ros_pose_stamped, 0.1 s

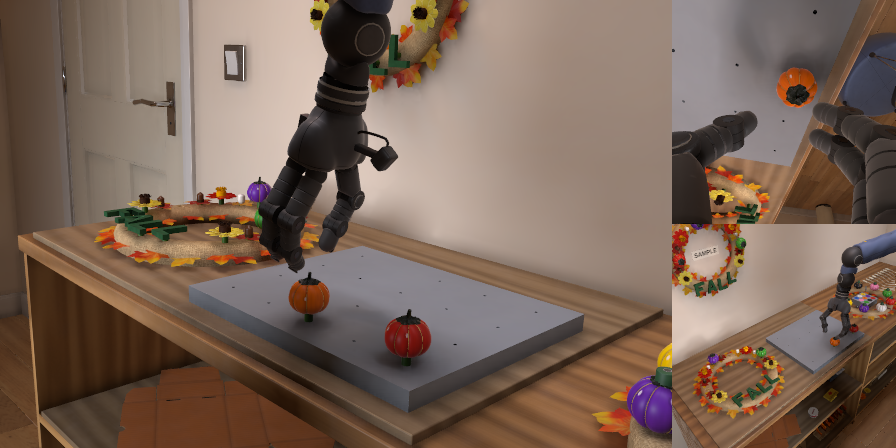R 583 -352 131, 5 24 -97, -99 15 -2, 55, tips 0 -39 176, 15 38 178, -15 38 178. Camera -162 -802 372, 85 47 -24, 49 -87 3
pose: {position: {x: 0.5828, y: -0.3520, z: 0.1312}, orientation: {x: -0.646, y: 0.753, z: 0.075, w: 0.099}}
gripper: {position: 0.0548}
thumb: {thumb_x: 0.0000, thumb_y: -0.0391, thumb_z: 0.1763}
index: {index_x: 0.0152, index_y: 0.0382, index_z: 0.1779}
middle: {middle_x: -0.0152, middle_y: 0.0382, middle_z: 0.1779}

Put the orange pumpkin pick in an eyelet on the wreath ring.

pose: {position: {x: 0.5688, y: -0.3639, z: 0.1137}, orientation: {x: -0.647, y: 0.753, z: 0.076, w: 0.095}}
gripper: {position: 0.0551}
thumb: {thumb_x: 0.0000, thumb_y: -0.0386, thumb_z: 0.1760}
index: {index_x: 0.0152, index_y: 0.0383, index_z: 0.1778}
middle: {middle_x: -0.0152, middle_y: 0.0388, middle_z: 0.1780}
